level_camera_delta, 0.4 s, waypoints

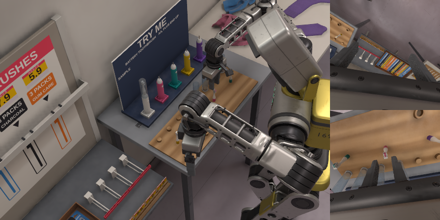R 99 1397 1266, 0 100 0, -60 1 -80, 29. L 6 1038 683, 0 100 0, -27 0 -96, 110. Base. Camera 1514, -6 77 63, 100 8 0

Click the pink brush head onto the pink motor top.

R500591498499500501500 L500500500 B500500500
